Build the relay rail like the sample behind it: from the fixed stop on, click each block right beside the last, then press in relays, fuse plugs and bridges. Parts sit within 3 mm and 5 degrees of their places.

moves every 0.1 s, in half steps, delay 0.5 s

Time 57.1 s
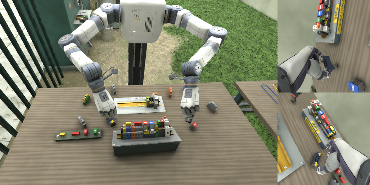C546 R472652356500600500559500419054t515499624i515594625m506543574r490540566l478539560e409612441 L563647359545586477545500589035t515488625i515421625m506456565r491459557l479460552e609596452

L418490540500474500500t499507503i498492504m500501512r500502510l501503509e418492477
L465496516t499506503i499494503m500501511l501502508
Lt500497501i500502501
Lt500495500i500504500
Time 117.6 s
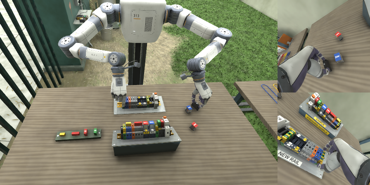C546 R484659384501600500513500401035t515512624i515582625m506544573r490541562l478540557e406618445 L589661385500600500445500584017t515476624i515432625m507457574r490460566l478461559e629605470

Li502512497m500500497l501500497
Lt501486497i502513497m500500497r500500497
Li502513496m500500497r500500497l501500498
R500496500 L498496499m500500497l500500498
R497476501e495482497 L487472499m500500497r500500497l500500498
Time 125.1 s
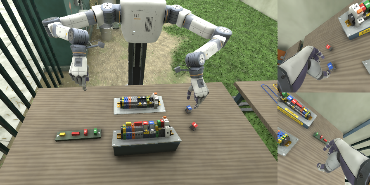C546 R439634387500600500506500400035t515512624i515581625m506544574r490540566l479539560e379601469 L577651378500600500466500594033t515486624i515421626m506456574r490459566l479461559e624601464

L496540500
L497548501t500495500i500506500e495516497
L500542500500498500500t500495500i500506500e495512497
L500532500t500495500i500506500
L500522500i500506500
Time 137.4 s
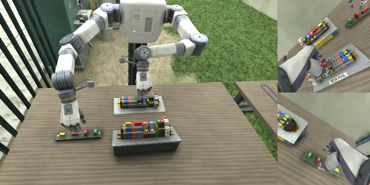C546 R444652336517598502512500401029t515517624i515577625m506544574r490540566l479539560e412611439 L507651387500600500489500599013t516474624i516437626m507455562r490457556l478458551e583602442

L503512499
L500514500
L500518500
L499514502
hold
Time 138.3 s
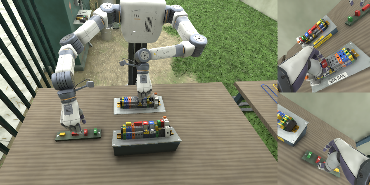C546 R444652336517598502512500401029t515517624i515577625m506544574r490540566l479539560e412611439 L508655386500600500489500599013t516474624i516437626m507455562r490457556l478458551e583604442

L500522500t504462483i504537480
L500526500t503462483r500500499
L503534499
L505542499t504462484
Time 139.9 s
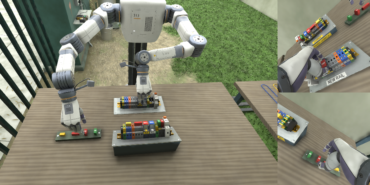C546 R444654337517599502512500401023t515520624i515573625m506544574r490540566l479539560e412613439 L508657387500600499489501599013t516474624i516436625m507455563r490457556l478458551e583605442

Rt500504500i500495500 Li500499500m500501507r500501504l500501504
Rt499504500i500495500 Lt500498500m500500505r500500504
Rt499504500i500495500 Lr500500502l500500502
Rt500502499i500497499 Lr500500502
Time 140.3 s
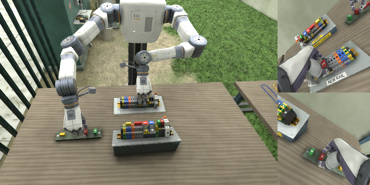C546 R444662337517598502511500401017t515524624i515569625m506544574r490540566l479539560e413615440 L508657386500600500489500599024t515481624i515428626m507455564r490458557l478459552e583605442

Rt501508498i501492497m500500498r500500498l500500498 Lr500500502
R500498500t502514496i502486495m500500497r500500497 L500496500r500500502l500500501
R500478500t502516496l501500497 L504474500r500501501
R500454500i502486496m500500497r500500497l501501497 L516452505r500501501l501500501e516470500
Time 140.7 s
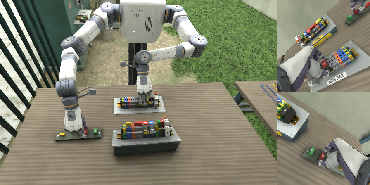C546 R444663337517598502511500401012t515527625i515564626m506544574r490540566l479539560e413615440 L508657386500600500489500599027t515483624i515425625m507457574r490459563l478461557e583605442

R501434503m500500497r500500497 L550448513e549470510
R509424508m500500497l501500498 L587456521e587474526
R540430526m500500497r500500497l500500498 L612466526e607482539
R575444546 L620470529e604484547
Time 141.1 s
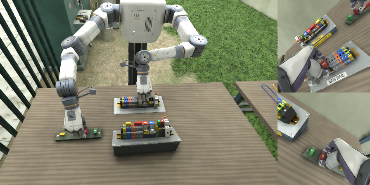C546 R444663337517598502511500401011t515527624i515562625m506544572r490540564l479539558e413614440 L508656386500600500489500599027t515482624i515425625m507457574r490459565l478460558e584604442

R596468561m500500497r500501497l500500498 L616472528e604484556
R607488570 L616472528e599486565
R613500573m500500497l500501498 L614472527e593490571
R617500573 L617472527e585484576
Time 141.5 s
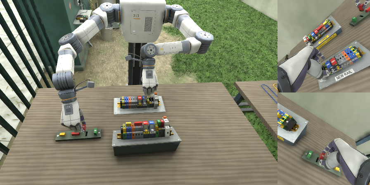C546 R445649338517598502511500401010t515528624i515563625m507544569r490540561l479540555e410609440 L520646389500600499489501599027t515482624i515425625m507457574r490460566l479460559e599598447

R615504572m500501498r499501499 L609478527
R615498572 L601474522
R614500574 L575482518
R614500574m500500499r500501499l500501499 L548488512
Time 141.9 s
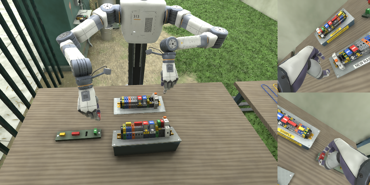C546 R469643353517599501511499401010t515528624i515563625m507544565r490541558l479540552e407608442 L548639396500600499489501599027t515482624i515425625m507457574r490460566l479460559e620595460

R614500571e560504473 L522496506
R612504570e565500473
R605512566
R593522559
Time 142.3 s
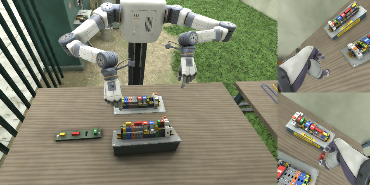C546 R490643366517599502511500401011t515528624i515563625m507545563r490541557l478541551e414611438 L567635401500600500489500599027t515482624i515425625m507457574r490460566l479460559e634594475

R560534540 L500500500
R528538519
R507526504
hold
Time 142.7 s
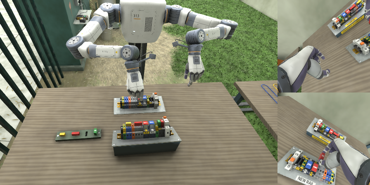C546 R514644382517599502511500401011t515528624i515563625m507545562r490542556l478542551e427613433 L571634402500600500489500599027t515482624i515425625m507457574r490460566l479460559e635594477

hold
hold
hold
hold
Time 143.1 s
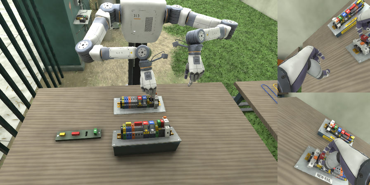C546 R525650389517599502511500401011t515528624i515563625m507545562r490542556l478542551e433617432 L572634402500600500489500599027t515482624i515425625m507457574r490460566l479460559e635594477

hold
R500504500499500502500
R502508501499500506500
R506510501
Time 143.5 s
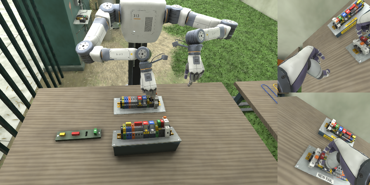C546 R525651389517598502511500401011t515528624i515563625m507545562r490542556l478542551e433617432 L571634402500600500489500599027t515482624i515425625m507457574r490460566l479460559e635594477

R507508500
R503510499
R500512500
hold
hold
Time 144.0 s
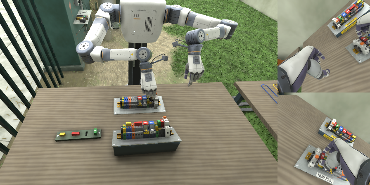C546 R525652389514599501511500401011t515528624i515563625m507545562r490542556l478542551e434617432 L571634402500600500489500599027t515482624i515425625m507457574r490460566l479460559e635594477

R500500500
hold
R500502500t502519494i503482493m500500501r500501500
R498506499499502497500t503529489i505472488l500500501
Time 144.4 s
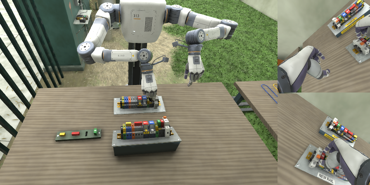C546 R525654389515599501511500401011t515528624i515563625m507545562r490542556l478542551e435618432 L571634402500600500489500599027t515482624i515425625m507457574r490460566l479460559e635594477

R497512501501502494500t504533486i506469485
R497518501t504534485i506468484
R498522499t504534486l501500500
R498528499i506467484m500500499
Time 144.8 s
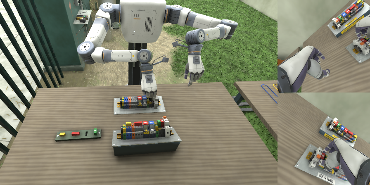C546 R525654389515599501511500401011t515528624i515563625m507545563r490542556l478542551e435618432 L571634402500600500489500599027t515482624i515425625m507457574r490460566l479460559e635594477

R498534499
R498534499
hold
R497532498
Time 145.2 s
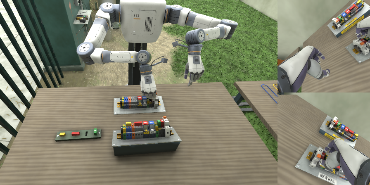C546 R525655389518598501511499401009t516529624i516562625m507545563r490543556l478542551e434620433 L571633402500600500489500599027t515482624i515425625m507457574r490460566l479460559e635594477

L501502494
R497530498t502526491i504475490
R498520499t501509498i502491498
R500508500t499499500i497501500e501496498
R509502501502498501500t496497500i494503500e502492497
R503500499t498495500i498504500
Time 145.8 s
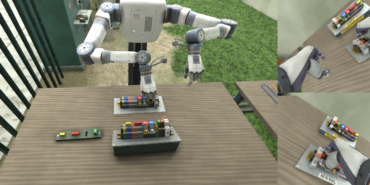C546 R525656389518598500511498401009t516529624i515562625m507545562r490543556l478542551e433621434 L571633403500600500489500599027t515482624i515425625m507457574r490460566l479460559e635594477

R500494500t499488500i498514500m500499505r500498503l500499501
R497490501t499487500i497516499m500499506r500497504l501498505
R493470496t500493500i498512499m500501507r500498506l500499504
R485454486499498502500i500503500m499500506l500499503
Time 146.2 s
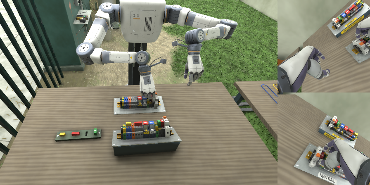C546 R525656389517598502511500401013t516526624i516564626m507545562r490543556l478542551e433620433 L571634402500600500489500599027t515482624i515425625m507457574r490460566l479460559e635594477

R452458463500498504500t500502500i500499500m499500505l500500502
R419482441499498506500i501498500m500499504r500500502
R397496426499498506500r500500502l500500502e438478515
R397500423499496506500r500500502
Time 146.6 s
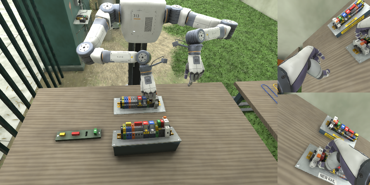C546 R525655389517598502511500401030t515515624i515578625m507544567r490541559l479540554e433618433 L571633402500600500489500599027t515482624i515425625m507457574r490460566l479460559e635594477

R397500423500496507500r500500502l500500502
R400500425499496509500r500500502
R398500424498498508500
R397500423498498508500
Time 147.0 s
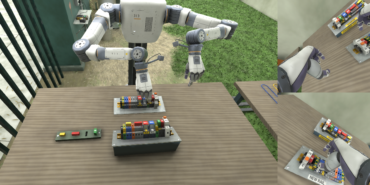C546 R513648380514599501512499401030t515516624i515578625m506544573r490540563l478540557e424614434 L572634402500600500489500599027t515482624i515425625m507457574r490460566l479460559e635594477

R397500423499496506500l501499501
R398500424499496506500e490482501
R401504428498498508500
R408506432498498508500
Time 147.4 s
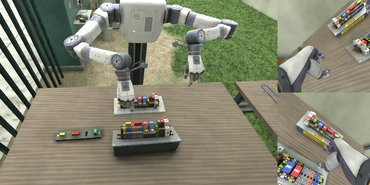C546 R488648361508600501515500401029t515516624i515578625m507544574r490540566l478540559e416611437 L572634402500600500489500599027t515482624i515425625m507457574r490460566l479460559e635594477

R431516448499498506500
R458522469
R480518486
hold
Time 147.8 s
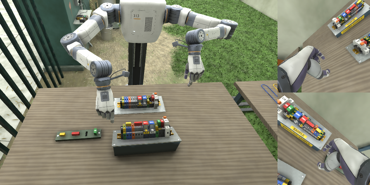C546 R469648347504600501517500402029t515516624i515578625m507544574r490540566l479539560e414608437 L571634402500600500489500599027t515482624i515425625m507457574r490460566l479460559e635594477

hold
R502502501499500502500
R500502500
hold
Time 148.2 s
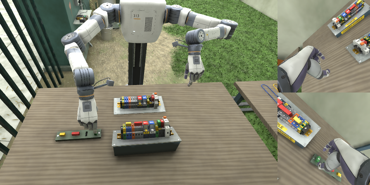C546 R456652338500600501518501402029t515516624i515578625m507544574r490540566l479539560e416608436 L571634402500600500489500599027t515482624i515425625m507457574r490460566l479460559e635594477

hold
R499518502500506500500t500505500i500496500
R500536504500510500500
R500546504500510500500
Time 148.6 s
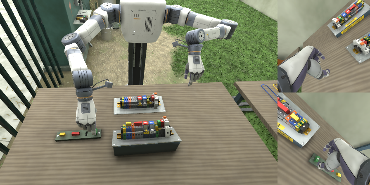C546 R456652338500600500518500402029t515516624i515578625m507544574r490540566l479539560e416608436 L571634402500600500489500599027t515482624i515425625m507457574r490460566l479460559e635594477

R499542502t500504500i500496500
R500532500t500504500
R500522500i500496500
Rt500504500i500497500
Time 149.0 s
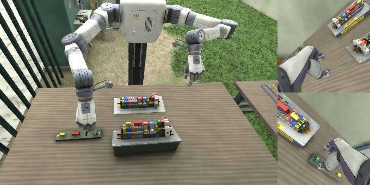C546 R456656338500600500515500401025t515519624i515575625m507544574r490540566l479539560e416610437 L571634402500600500489500599027t515482624i515425625m507457574r490460566l479460559e635594477

Rt500504500i500497500
R500500500t500504500i500497500
Rt500504500i500497500
Rt500504500i500497500
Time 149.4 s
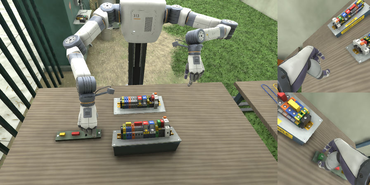C546 R456662338500600500512500401019t515523624i515571625m507544574r490540566l479539560e417613437 L571634402500600500489500599027t515482624i515425625m507457574r490460566l479460559e635594477

Rt500504500i500497500
Rt500499500i500496500
Rt500505498i500496499r500500499l500500499
Rt501511497i501491498m500500497r500500497l500500498
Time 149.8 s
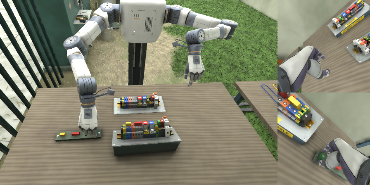C546 R456663338500600500513500401013t515527624i516568625m507544574r490540566l479539560e417613437 L571634402500600500489500599027t515482624i515425625m507457574r490460566l479460559e635594477

Rt502517495i502487496l501500497
Rm500500497r500500497
Rt501515496i502486496m500500497r500500497l501501497
Rm500500497r500500497
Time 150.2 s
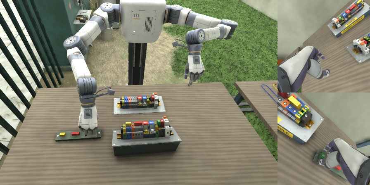C546 R456663338500600500513500401012t515528625i516566625m507544574r490540566l479539560e417613437 L571634402500600500489500599027t515482624i515425625m507457574r490460566l479460559e635594477

R500496500m500500497r500500497l500500498
R500478500m500500497r500500497l500500498
R502456501
R513444510m500500497r500501497l500501498e489472498
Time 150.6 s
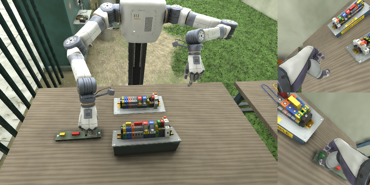C546 R456663338500600500513500401009t515531624i516566625m507544571r490540563l479539557e417613437 L571634402500600500489500599027t515482624i515425625m507457574r490460566l479460559e635594477

R529444522
R560456544m500500497l500501498
R589472566
R605478578m500501498r499501499l500501499
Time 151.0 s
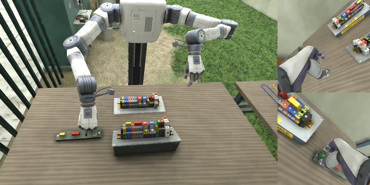C546 R456660338500600500512500401009t515531624i516566625m507544567r490540559l479540554e416612437 L571634402500600500489500599027t515482624i515425625m507457574r490460566l479460559e635594477

R604478580e510496494
R604478580501502498500e520494489
R604478580r500502499e530494485
R603478577e542496480
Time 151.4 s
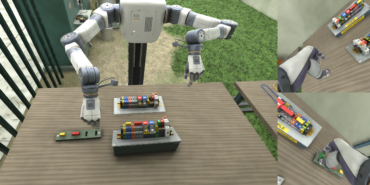C546 R465650345500600500512500401009t515531624i516566625m507544564r491541557l479541552e414608437 L571634402500600500489500599027t515482624i515425625m507457574r490460566l479460559e635594477

R607478579e553494478
R605480578e560494477
R602486579e566496478
R591508570e563508484
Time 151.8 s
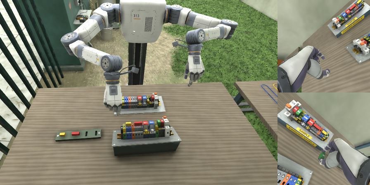C546 R486645362500600499511499401009t515531624i516566625m507545562r490542556l478541551e418608436 L571634402500600500489500599027t515482624i515425625m507457574r490460566l479460559e635594477

R575534558e557520489
R545550534e534526497
R518548513
R502530501
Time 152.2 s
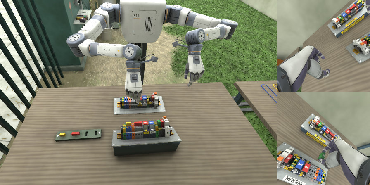C546 R508641378500600499511499401009t515531624i516566625m507545562r490543556l478542551e429607431 L571634402500600500489500599027t515482624i515425625m507457574r490460566l479460559e635594477

hold
hold
R500500500
hold
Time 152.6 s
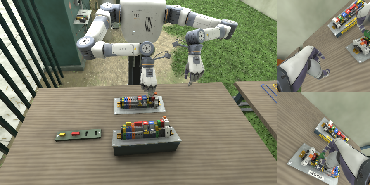C546 R522648388500600500511500401009t515531624i516566625m507545562r490543556l478542551e437611430 L572634402500600500489500599027t515482624i515425625m507457574r490460566l479460559e635594477

hold
hold
R502506504494500506500
R506510506492500509500
